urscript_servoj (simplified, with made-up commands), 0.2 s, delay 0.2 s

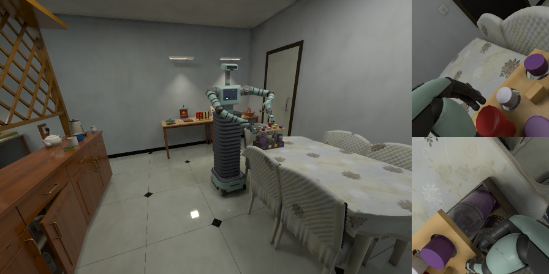R joints 52 10 -75 53 124 -39 116, 445 151 209, 0 100 0, 0 0 -100, 2, tips 12 31 105, 17 45 106, 2 46 104. L joints 44 72 -68 113 50 -59 83, 451 288 273, 0 0 -100, -100 6 0, 53, tips 12 -6 105, 20 -72 106, 6 -73 105. Torso joints 448. Base. Camera 1753 -873 675, -90 29 -31, 32 95 -4
right: servoj([0.9128, 0.1708, -1.3042, 0.9244, 2.1660, -0.6723, 2.0305])
right: rq_move(248)
right: set_thumb([0.012, 0.031, 0.105])
right: set_index([0.017, 0.045, 0.106])
right: set_middle([0.002, 0.046, 0.104])
left: servoj([0.7687, 1.2515, -1.1857, 1.9695, 0.8787, -1.0323, 1.4557])
left: rq_move(86)
left: set_thumb([0.012, -0.006, 0.105])
left: set_index([0.020, -0.072, 0.106])
left: set_middle([0.006, -0.073, 0.105])
set_torso([0.448])
set_base([0.000, 0.000, 0.0000])

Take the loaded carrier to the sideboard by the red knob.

right: servoj([0.9122, 0.1743, -1.3053, 0.9305, 2.1638, -0.6683, 2.0322])
right: rq_move(255)
right: set_thumb([0.016, 0.059, 0.092])
right: set_index([0.016, 0.024, 0.096])
right: set_middle([0.004, 0.039, 0.102])
left: servoj([0.7573, 1.2386, -1.1873, 1.9569, 0.8604, -1.0290, 1.4600])
left: rq_move(90)
left: set_thumb([0.012, -0.008, 0.105])
left: set_index([0.020, -0.071, 0.106])
left: set_middle([0.006, -0.071, 0.105])
